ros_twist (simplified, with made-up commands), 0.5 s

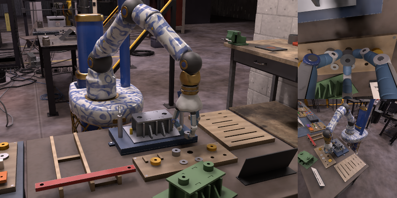R 559 200 908, 1 0 -100, 59 81 0, 24, tips 0 -19 146, 18 10 146, -18 10 146. Base. Camera 1465 -283 1388, -89 33 -33, 35 94 0

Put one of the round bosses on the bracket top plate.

twist: {linear: {x: -0.203, y: -0.024, z: 0.098}, angular: {x: 0.01, y: 0.00, z: -0.48}}
gripper: {position: 0.009}
thumb: {thumb_x: 0.000, thumb_y: 0.000, thumb_z: 0.000}
index: {index_x: 0.000, index_y: 0.000, index_z: 0.000}
middle: {middle_x: 0.000, middle_y: 0.000, middle_z: 0.000}
cmd_vel: {linear: {x: 0.000, y: 0.000}, angular: {z: 0.000}}
